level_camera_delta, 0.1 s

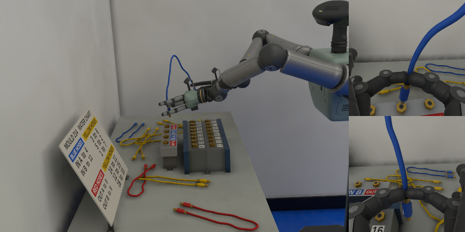R 76 499 1963, -98 21 -4, -4 -1 100, 0, tips 0 -10 130, 23 78 145, 0 6 131, -23 78 145. L -59 493 1772, -96 21 17, 18 0 98, 0, tips 0 11 129, 23 -78 145, 0 -6 131, -23 -77 146. Base. Camera 726, -2 30 95, 100 5 0

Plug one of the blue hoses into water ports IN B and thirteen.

R481526499500499500501t500519485i500500500m500473477r500500500 L479526504500501500500t500483487i500501500m500527477r500500500 B500500500
